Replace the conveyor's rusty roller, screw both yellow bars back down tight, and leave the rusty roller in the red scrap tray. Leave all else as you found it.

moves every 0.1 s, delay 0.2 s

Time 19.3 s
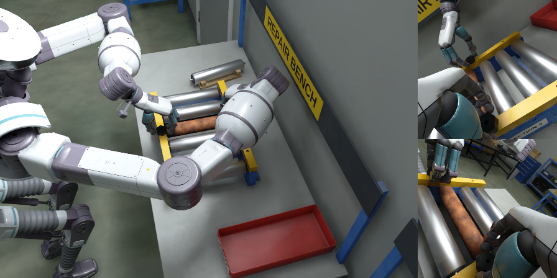C550 R522773506500600500427499568039t523527653i534587655m508585654e479729403 L457774489500600500403500477040t521474654i534414655m508414655e407734595

R494502506t499498500m501503500 L508502502e499490501
R490503511 L515503502e499489502
R495502517500504500500 L517502496500503500500e502496498
R501501522500509500500t500503500 L517501489499506500500e505500492
R500501523500510500500t499508500 L519501491499507500500t502492500
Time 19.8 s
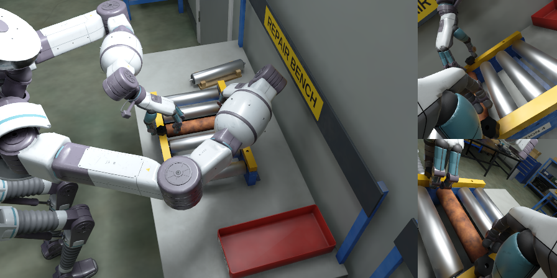C550 R520774508500600500427500568059t522517653i534596655m509596654e479729403 L460774489500600500403500477060t521483653i534404655m509403655e407731596

R494501521500510500500t499513499 L520501497500507499500t501489500
R489501517500511500500t503515499 L517500504500507499500t498487499
R486500511501511501500t507516500 L514500508500507499500t494486499
R485500503501511501500t512513500 L509501512500508499500t491491499
R487501496501512500500t512506501 L503501515500508499500t488496499
